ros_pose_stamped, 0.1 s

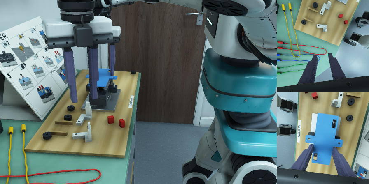R 499 -56 119, 0 -1 -100, 100 5 0, 59. L 451 301 210, 0 0 -100, -84 -54 0, 34. Base. Camera 278 780 469, 9 -89 -45, -99 -11 3
right_pose: {position: {x: 0.4990, y: -0.0564, z: 0.1186}, orientation: {x: 0.690, y: 0.724, z: -0.001, w: 0.004}}
right_gripper: {position: 0.0593}
left_pose: {position: {x: 0.4510, y: 0.3012, z: 0.2097}, orientation: {x: -0.879, y: 0.477, z: 0.000, w: 0.002}}
left_gripper: {position: 0.0340}
base: {forward: 0.0000, left: 0.0000, turn_left: 0.000}

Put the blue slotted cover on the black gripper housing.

right_pose: {position: {x: 0.4992, y: -0.0543, z: 0.1175}, orientation: {x: 0.689, y: 0.725, z: 0.001, w: 0.003}}
right_gripper: {position: 0.0493}
left_pose: {position: {x: 0.4508, y: 0.3011, z: 0.2097}, orientation: {x: -0.878, y: 0.478, z: 0.000, w: 0.002}}
